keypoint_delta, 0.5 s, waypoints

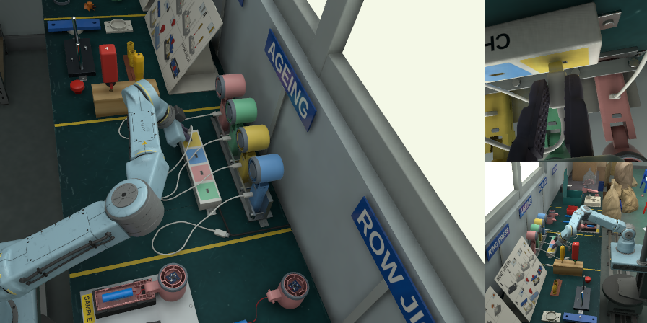R -9 971 880, 61 76 20, -31 1 95, 15. Base. Camera 1033, 13 77 63, 99 -16 0

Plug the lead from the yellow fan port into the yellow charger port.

R507500504496500514505500487
